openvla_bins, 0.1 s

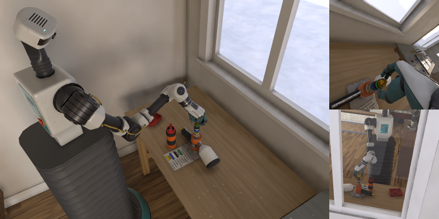R 176 66 1379, 5 74 67, 93 22 -31, 36, tips 15 21 124, 23 72 126, 6 73 125, -10 40 63, -21 39 57. Base. Camera 1213, -5 -75 -66

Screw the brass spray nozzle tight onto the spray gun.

128 128 128 126 96 100 96 128 128 128 128 128 128 128 128 128 128 128 128 128 128 128 128 128 128
